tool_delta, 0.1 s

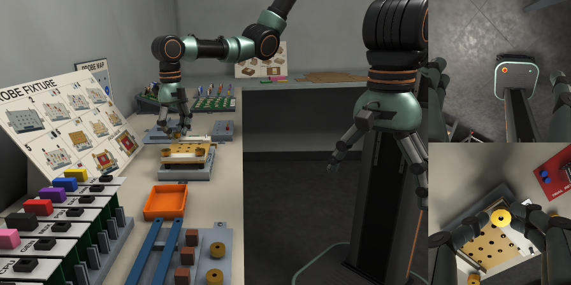R -126 265 824, 0 100 0, 62 0 78, 26, tips 0 -22 145, 12 21 146, -12 21 146. L 249 234 425, 0 100 0, -61 0 79, 126, tips 0 75 145, 12 -74 147, -12 -74 147. Base. Camera 348, -2 35 94, 100 5 0

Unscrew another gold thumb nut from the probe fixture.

R501500500500500514499t500501500i500500500m500500500 L500500500500500500500 B500500500
